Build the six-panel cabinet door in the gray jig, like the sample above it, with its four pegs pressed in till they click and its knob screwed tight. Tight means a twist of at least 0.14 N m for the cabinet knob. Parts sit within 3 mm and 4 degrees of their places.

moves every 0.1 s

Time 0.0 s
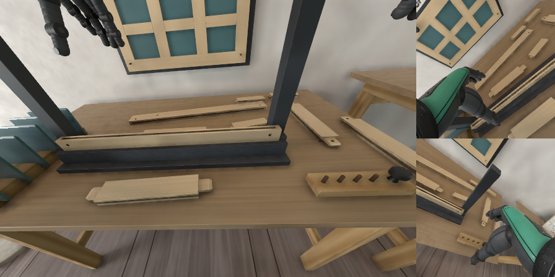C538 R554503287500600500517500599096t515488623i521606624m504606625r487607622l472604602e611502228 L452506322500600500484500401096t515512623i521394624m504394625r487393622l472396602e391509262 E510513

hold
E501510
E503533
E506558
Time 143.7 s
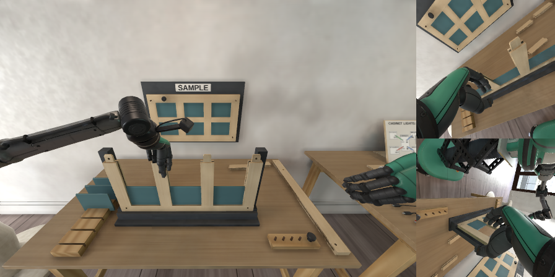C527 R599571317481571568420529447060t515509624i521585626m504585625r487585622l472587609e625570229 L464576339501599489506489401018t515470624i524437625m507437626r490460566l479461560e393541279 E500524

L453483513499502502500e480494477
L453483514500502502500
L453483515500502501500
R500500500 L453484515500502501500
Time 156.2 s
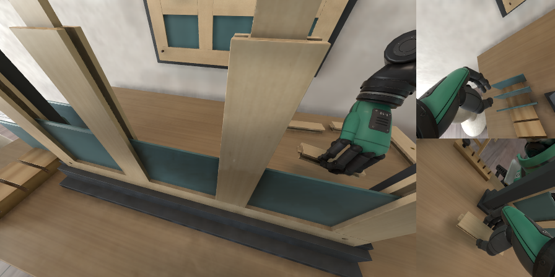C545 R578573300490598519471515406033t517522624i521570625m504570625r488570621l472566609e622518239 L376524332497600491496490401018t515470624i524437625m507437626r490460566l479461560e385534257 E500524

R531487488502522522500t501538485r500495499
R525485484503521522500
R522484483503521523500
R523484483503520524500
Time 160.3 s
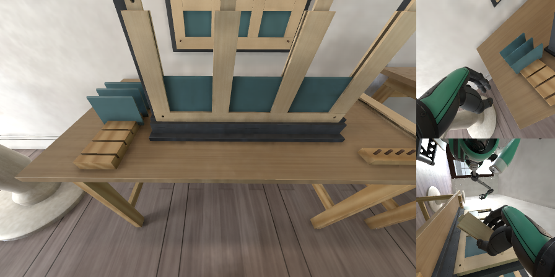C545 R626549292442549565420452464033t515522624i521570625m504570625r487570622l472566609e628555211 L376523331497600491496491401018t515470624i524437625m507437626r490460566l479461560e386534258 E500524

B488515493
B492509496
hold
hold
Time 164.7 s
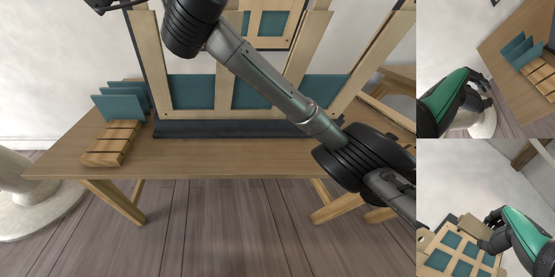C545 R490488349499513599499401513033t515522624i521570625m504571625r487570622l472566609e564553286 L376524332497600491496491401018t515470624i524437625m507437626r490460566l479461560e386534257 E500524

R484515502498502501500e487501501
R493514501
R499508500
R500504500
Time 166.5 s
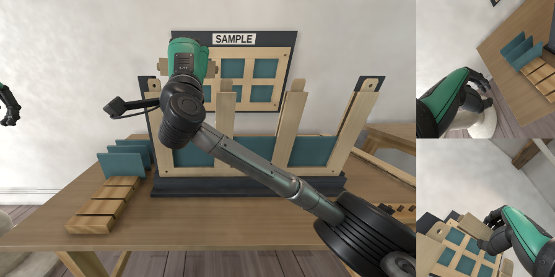C525 R487502349499514599500401514033t515522624i521570625m504571625r487570622l472566609e561562285 L375531330497600491496491401018t515470624i524437625m507437626r490460566l479461560e386542256 E500504

hold
hold
R502501500501501497500
R503505501501502494500
R503512501501502493500
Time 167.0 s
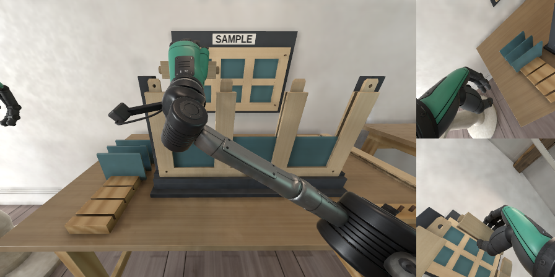C525 R488503349502513599495401513033t515522624i521570625m504571625r487570622l472566609e563562285 L375531330497600491496491401018t515470624i524437625m507437626r490460566l479461560e386542256 E500504

R502517501500501494500
R501517500500500496500
R501513499500500498500
R499509499500500499500
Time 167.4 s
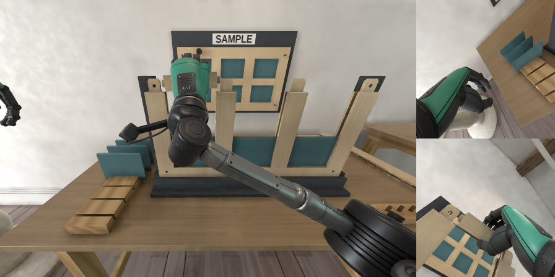C525 R489510349503513599489401513033t515522624i521570625m504571625r487570622l472566609e566565283 L375531330497600491496490401018t515470624i524437625m507437626r490460566l479461560e385542256 E500504

R497505500500500500500
R498504500500500503500
R500505499500500506500
R501507499500500505500
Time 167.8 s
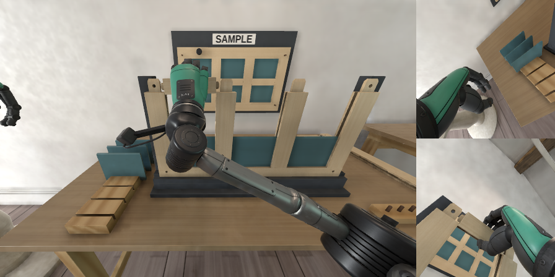C525 R488513349502513599495401513033t515522624i521570625m504571625r487570622l472566609e565567283 L375531330497600491496491401018t515470624i524437625m507437626r490460566l479461560e386542256 E500504

R501508500
R501507500
R501504500
hold
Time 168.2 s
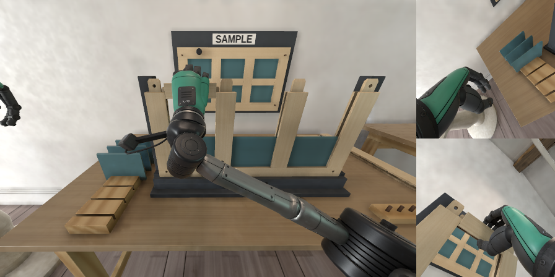C525 R488515349502513599495401513033t515522624i521570625m504571625r487570622l472566609e565569282 L375531330497600491496491401018t515470624i524437625m507437626r490460566l479461560e386542256 E500504

hold
R500500500
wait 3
R500509499499500500500t499531490i499482495m501491498
R500519499497500500500t497523494i499486497m502493499r501496499e505506497
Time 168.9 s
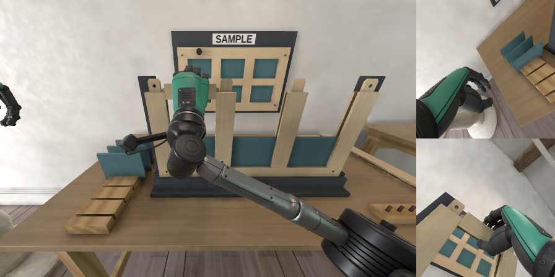C525 R488517349502514599495401514033t515522624i521570625m504571625r487570622l472566609e565570282 L375531330497600491496491401018t515470624i524437625m507437626r490460566l479461560e386542256 E500504

R501529500496500500500t497517496i499489498m501495499e506510496
R500536499495500500500t497514497i499491498m501496499r501497499e506515494
R500540499494500500500t498512497i499494498m500497499e505517492
R500537500495500500500t499510498i500495499r500497499
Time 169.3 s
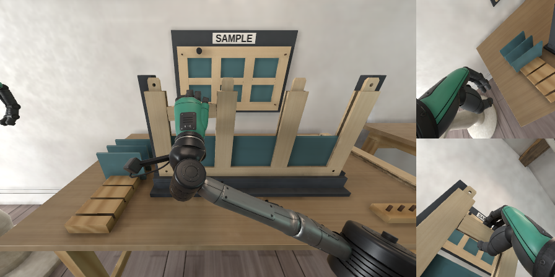C525 R488532349502521598495402521035t512520624i520569625m505570626r488571622l472566609e567575279 L375531330497600491496490401018t515470624i524437625m507437626r490460566l479461560e386542256 E500504

R500528500497500500500t501509498i500497499m500498499r500498499
R500519499t501508499
R500514499501500500500r500499500
R501512500503500500500t500507499i500497500m499499500
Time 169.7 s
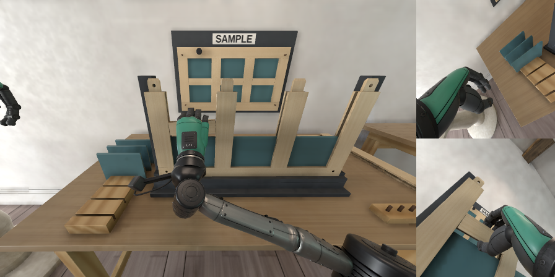C525 R488542349502523597495403523036t513519624i520570625m505570625r488571621l472566609e568579277 L375531330497600491496491401018t515470624i524437625m507437626r490460566l479461560e386542256 E500504

R501511500505500500500
R500511500506500500500t501507499
R500508500505500500500t501506499
R500506500503500500500m500497499
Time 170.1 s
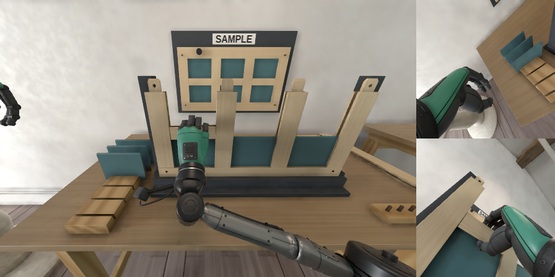C525 R488546349502515599495401515036t514520624i520571626m504572626r487572622l472566609e569582275 L375531330497600491496491401018t515470624i524437625m507437626r490460566l479461560e386542256 E500504

R500504500502500500500
hold
Rt500504500
hold
R500500500
hold
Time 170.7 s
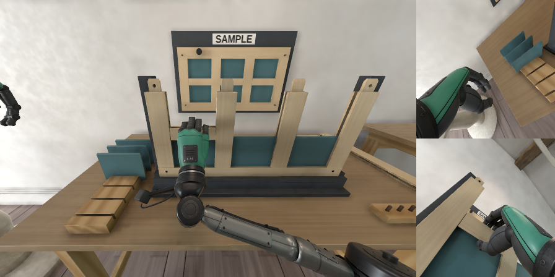C525 R488547348502514599495401514036t515520624i520572626m504572626r487572622l472566609e570582275 L375531330497600491496491401018t515470624i524437625m507437626r490460566l479461560e386542256 E500504

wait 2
Rm500497499
Rt500502500i500498500m500499500r500499500
Rt500499500i500501500m500501500r500501500
Ri500501500m500501500l500501500
Rt500498500i500502500m500502500r500502500l500503500
Rt500497500i500502500m500502500r500503500l500504500
Rt500495500i500505500m500505500r500505500l500506500
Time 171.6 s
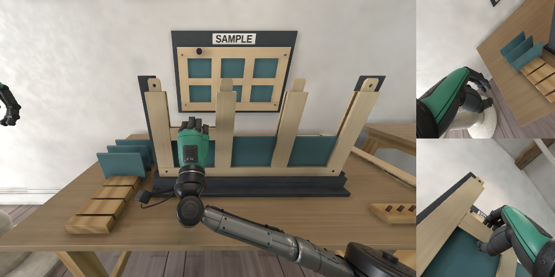C525 R488547349502514599495401514041t515518624i520574626m504574626r487574622l473569609e570582275 L375531330497600491496491401018t515470624i524437625m507437626r490460566l479461560e386542256 E500504

Rt500492500i500507499m500506499r500507500l500512500
Rr500505500
Rt500498500i501502499l500508500
Rt500502500
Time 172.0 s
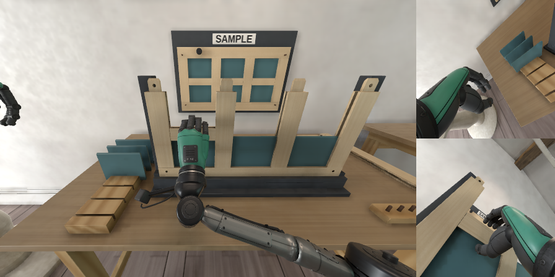C525 R488547349502513599495401513054t514511624i520581625m504580625r487580622l472581609e570582275 L375531330497600491496491401018t515470624i524437625m507437626r490460566l479461560e386542256 E500504

R500500493
R500500485t501500500i500502500m500502500r500502500l500502500
R507503479499499500500t500496500i500504500m500504500r500505500l500504500
R517506477r500504500l500504500
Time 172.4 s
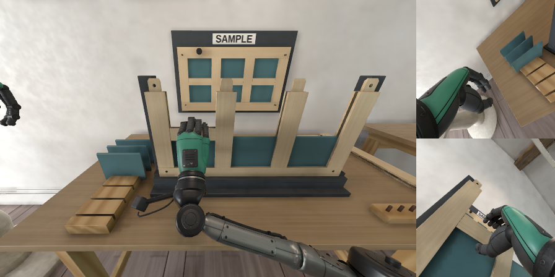C525 R489548343501514599495401514055t515512624i521582625m504582625r487582622l472584609e572584273 L375531330497600491496491401018t515470624i524437625m507437626r490460566l479461560e386542256 E500504

R532511481498498501500t500497500e536504485
R544514487497496502500e549499479
R550517491496495502500e555495472
R551517491495496502500e554491467
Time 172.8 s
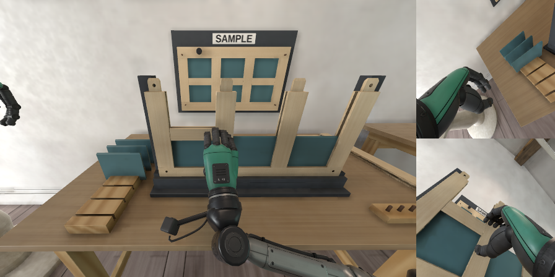C525 R506554336496518598496402518059t515509624i521584625m504584625r487585622l472587609e591584264 L375531330497600491496491401018t515470624i524437625m507437626r490460566l479461560e386542256 E500504

R551517491496496502500e552486464
R550517491496496501500e550480461
R551516492496496501500e547474459
R552513491495496502500e542467457
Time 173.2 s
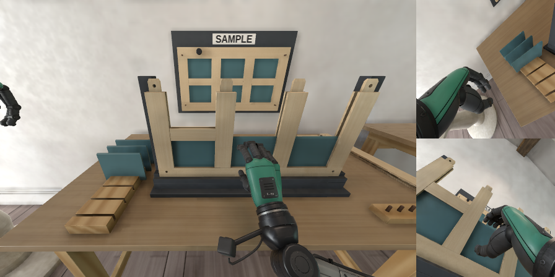C525 R528561332489524596497403524059t515509624i521584625m504584625r487585622l472587609e613575247 L375531330497600491496491401018t515470624i524437625m507437626r490460566l479461560e385542256 E500504

R552509491495496503500e537460455
R552503491495497503500
R552497491494497502500
R552491492494498503500
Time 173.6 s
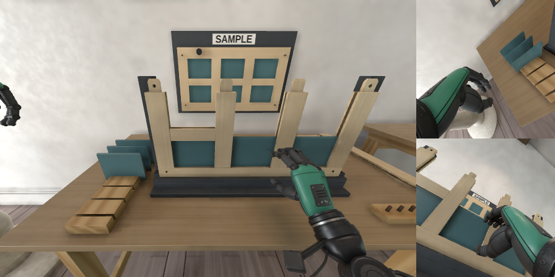C525 R550563328482531593499405532059t515509624i521584625m504584625r487585622l472587609e627555227 L375531330497600491496491401018t515470624i524437625m507437626r490460566l479461560e385542256 E500504

R550483492494498503500
R547476493493498503500
R543467494494499504500
R539463494494500504500e490464457
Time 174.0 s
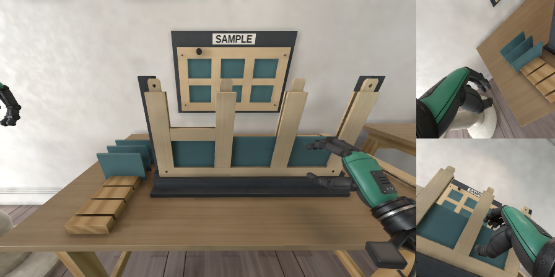C525 R571554325478539589503409540059t515509624i521584625m504584625r487585622l472587609e628532208 L375531330497600491496491401018t515470624i524437625m507437626r490460566l479461560e385542256 E500504

R535459495494501503500
R532456495494501503500
R531456494494501503500
R533458493493501503500
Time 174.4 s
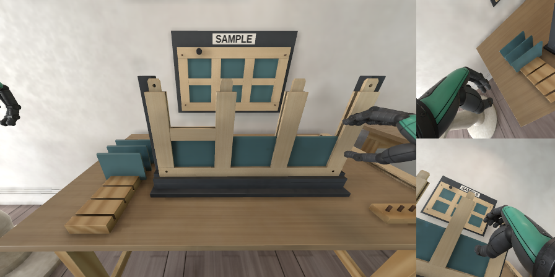C525 R585535323476546585507413549059t515509624i521584625m504584625r487585622l472587609e622521192 L375531330497600491496491401018t515470624i524437625m507437626r490460566l479461560e385542256 E500504

R538465490492501503500
R542473485491501502500
R544489481491500501500
R544505478490500500500e500532481
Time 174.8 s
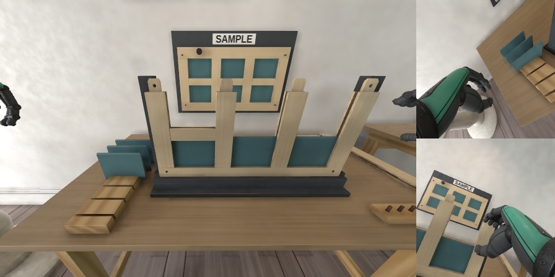C525 R601524317476555580511420559059t515509624i521584625m504584625r487585622l472587609e619525181 L375531330497600491496491401018t515470624i524437625m507437626r490460566l479461560e386542256 E500504

R540520478491500499500e498529484
R535529478492500497500e496526485
R531535479492500497500
R528537480493500497500
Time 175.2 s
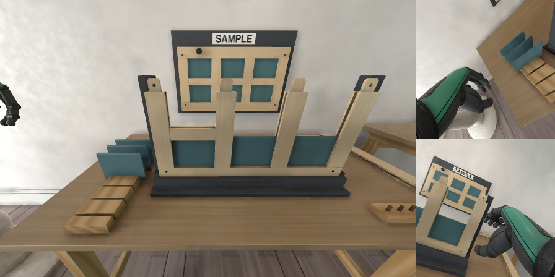C525 R617535307477565572509428569059t515509624i521584625m504584625r487585622l472587609e617538174 L375531330497600491496491401018t515470624i524437625m507437626r490460566l479461560e385542256 E500504

R521530484495500498500
R513520489496500499500
R506510495
R502503498
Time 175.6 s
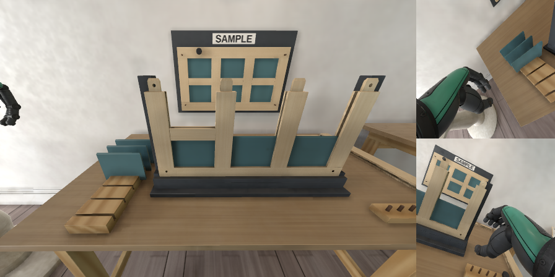C525 R626547301479571567508433573059t515509624i521584625m504584625r487585622l472587609e616543171 L375531330497600491496491401018t515470624i524437625m507437626r490460566l479461560e385542256 E500504

hold
hold
hold
B502497501
B506490504
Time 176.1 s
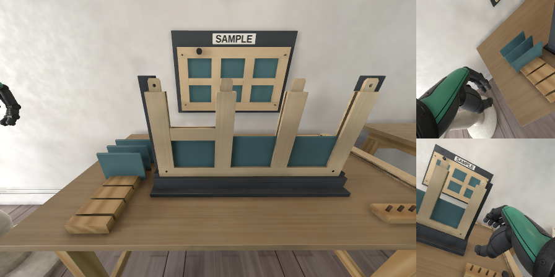C525 R626546301479571567508433574059t515509624i521584625m504584625r487585622l472587609e616543171 L375531330497600491496491400018t515470624i524437625m507437626r490460566l479461560e386542256 E500504

B510483507
B515475509
B520468512
B524461516
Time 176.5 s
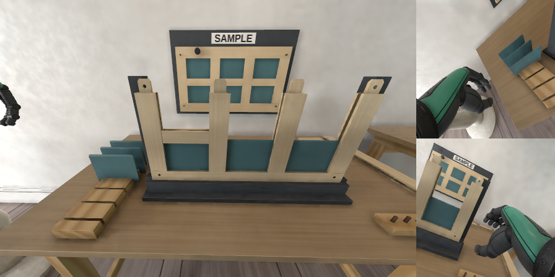C525 R626546301479571567508433574059t515509624i521584625m504584625r487585622l472587609e616543172 L375531330497600491496491400018t515470624i524437625m507437626r490460566l479461560e386542256 E500504

B527456518
B530451519
B533447520
B535444522
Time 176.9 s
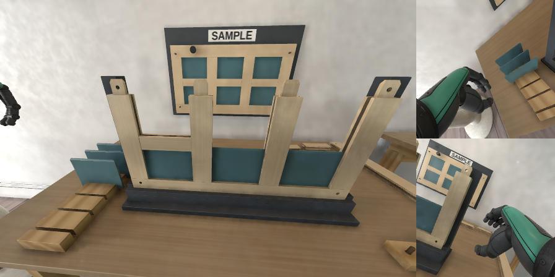C525 R626546301479571567508433574059t515509624i521584625m504584625r487585622l472587609e616543171 L375531330497600491496491400018t515470624i524437625m507437626r490460566l479461560e386542256 E500504

B536442523
B536441523
B536442523
B535444522
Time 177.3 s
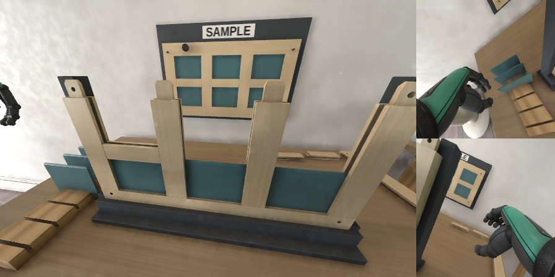C525 R626547301479571567508433574059t515509624i521584625m504584625r487585622l472587609e615543171 L375531330497600491496491401018t515470624i524437625m507437626r490460566l479461560e385542256 E500504

B534446521
B532450520
B528454518
B524460515
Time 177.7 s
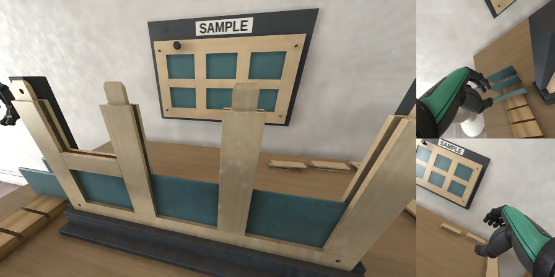C525 R626547301479571567508433574059t515509624i521584625m504584625r487585622l472587609e615542171 L375531330497599490496490401018t515470624i524437625m507437626r490460566l479461560e385542256 E500504

B521466513
B517473511
B512480508
B507489504
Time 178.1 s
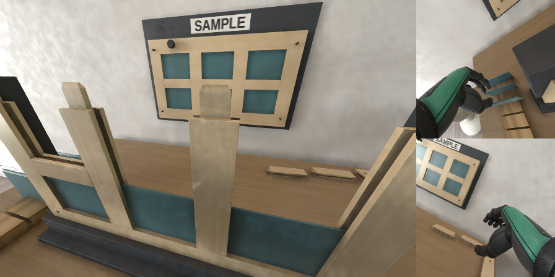C525 R626547301478571567508433574059t515509624i521584625m504584625r487585622l472587609e615542171 L375531330497599490496490401018t515470624i524437625m507437626r490460566l479461560e385542256 E500504

hold
hold
hold
hold
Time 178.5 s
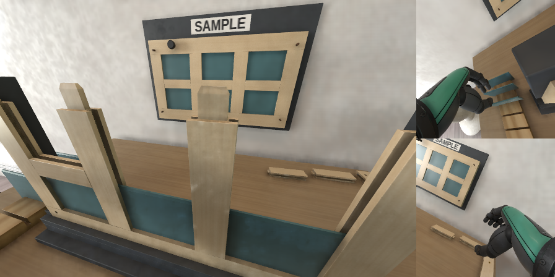C525 R626546301479571567508433574059t515509624i521584625m504584625r487585622l472587609e616543171 L375531330497600491497491401018t515470624i524437625m507437626r490460566l479461560e386542256 E500504

hold
hold
hold
R510502505496501500500
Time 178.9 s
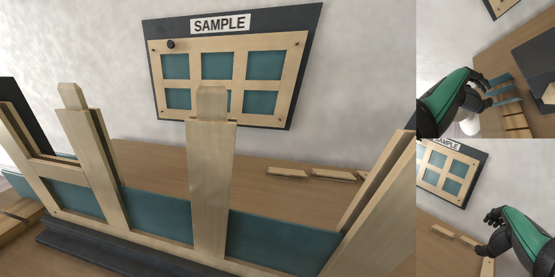C525 R626547301479571567508433574059t515509624i521584625m504584625r487585622l472587609e616543171 L375531330497600491496491401018t515470624i524437625m507437626r490460566l479461560e386542256 E500504

R521507513492501500500
R523515523487501500500
R518522531483501500500
R503528536483500500500
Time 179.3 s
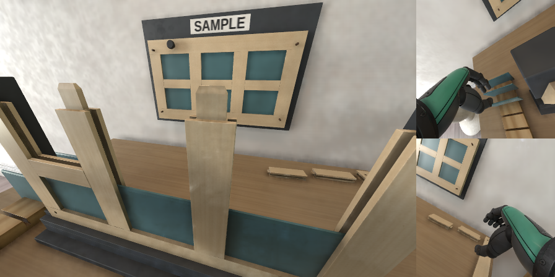C525 R634553309479582553509448585059t515509624i521584625m504584625r487585622l472587609e622535183 L375531330497600491496491401018t515470624i524437625m507437626r490460566l479461560e385542256 E500504

R488532537485499501500
R477532535487499501500
R471531532489498501500
R468529531490498501500
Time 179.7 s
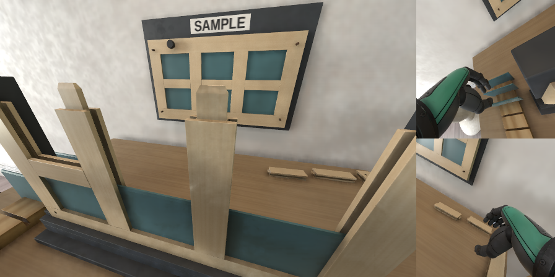C525 R626567324476591534507466594059t515509624i521584625m504584625r487585622l472587609e627533202 L375531330497600491497491401018t515470624i524437625m507437626r490460566l479461560e386542256 E500504

R466527532490499500500
R465523533489500499500
R464520535489501498500
R464516537488502496500
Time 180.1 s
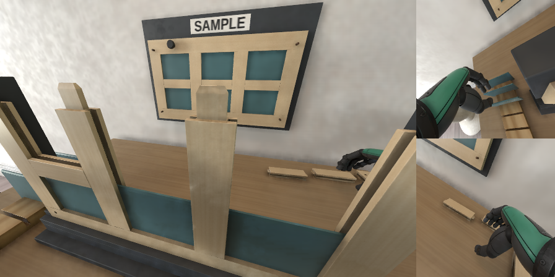C525 R611578338476595518506483598059t515509624i521584625m504584625r487585622l472587609e629544222 L375531330497600491497491401018t515470624i524437625m507437626r490460566l479461560e385542256 E500504

R463513538488503494500
R462508539487503493500
R461503540487504492500e466514569
R461501540487504490500e459501566
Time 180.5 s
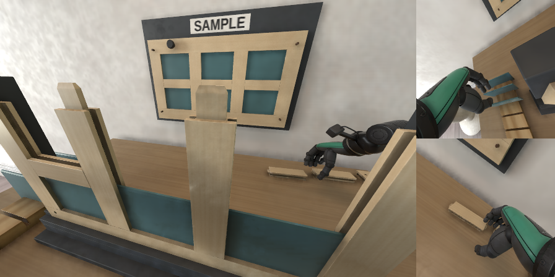C525 R595583355485599500511502599059t515509624i521584625m504584625r487585622l472587609e618557250 L375531330497600491497491401018t515470624i524437625m507437626r490460566l479461560e385542256 E500504

R464501537488504490500
R470507529490504492500
R479515521493503493500
R489516512
